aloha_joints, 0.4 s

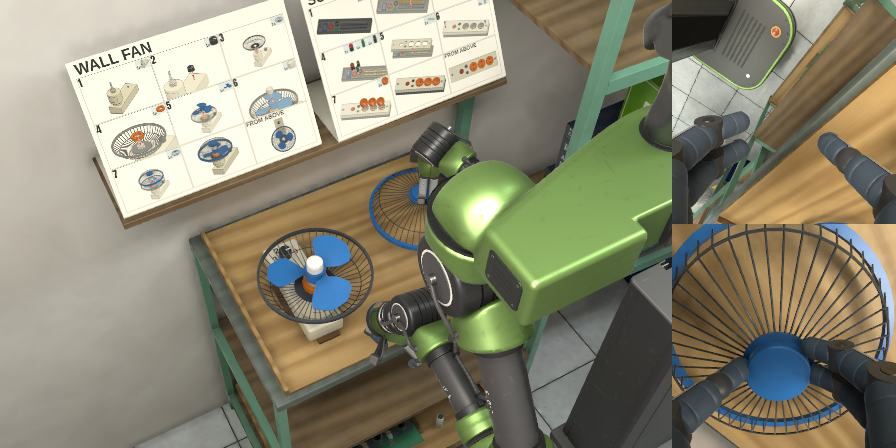R joints -20 19 81 -31 -75 -126, 619 -83 960, 1 2 -100, -84 54 0, 40, tips 0 -34 144, 12 22 147, -12 25 147. L joints -3 -42 143 -12 -67 -140, 263 203 998, 1 -22 -98, 85 51 -11, 51, tips 0 35 146, 12 -34 147, -12 -34 146. Torso joints 758. Base. Camera -407 675 2354, 57 -29 -77, -47 -88 -1
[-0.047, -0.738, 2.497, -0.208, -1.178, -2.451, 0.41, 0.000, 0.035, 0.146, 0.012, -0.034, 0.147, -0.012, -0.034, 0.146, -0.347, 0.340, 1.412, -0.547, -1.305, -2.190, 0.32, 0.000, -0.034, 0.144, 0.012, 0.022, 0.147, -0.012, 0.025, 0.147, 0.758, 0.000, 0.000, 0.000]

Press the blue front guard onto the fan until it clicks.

[-0.048, -0.737, 2.496, -0.209, -1.178, -2.450, 0.41, 0.000, 0.035, 0.146, 0.012, -0.034, 0.147, -0.012, -0.034, 0.146, -0.468, 0.360, 1.638, -0.566, -1.635, -2.078, 0.20, 0.000, -0.008, 0.137, 0.012, -0.001, 0.138, -0.012, 0.003, 0.139, 0.758, 0.000, 0.000, 0.000]
